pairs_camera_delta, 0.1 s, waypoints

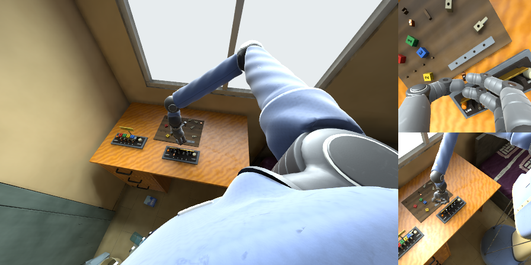R -156 54 996, -6 50 86, 66 67 -34, 0, tips 0 -12 159, 15 11 161, -15 6 159. Base. Head -30 53. Camera 1666, 0 -60 -80

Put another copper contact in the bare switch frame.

position x=-1 y=+82 z=-68 rotation rx=+4.8 ry=-11.8 rz=-18.6 thumb thumb_x=+0 thumb_y=+2 thumb_z=-1 index index_x=+0 index_y=-4 index_z=-2 middle middle_x=+0 middle_y=+2 middle_z=+1 | base forward=+0 left=+0 turn_left=+0.0 | head pan=+0.2 tilt=-0.4
